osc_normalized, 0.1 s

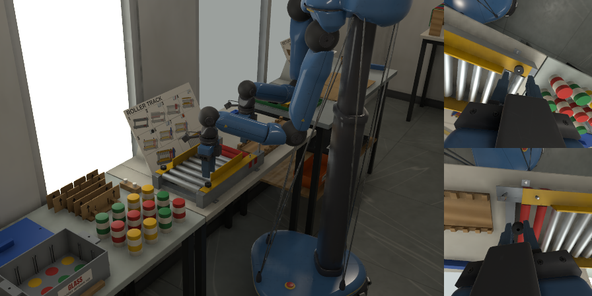R 302 -50 124, 0 -2 -100, 37 93 -1, 23. L 456 246 133, 0 0 -100, 39 92 0, 37. Base. Camera 454 1848 1081, -3 -88 -47, -100 2 2

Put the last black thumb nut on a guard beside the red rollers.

[-0.035, 0.095, 0.006, -0.001, 0.006, 0.099, 1.00, 0.000, 0.006, -0.001, 0.001, 0.001, 0.065, 0.21, 0.000, 0.000, 0.000]
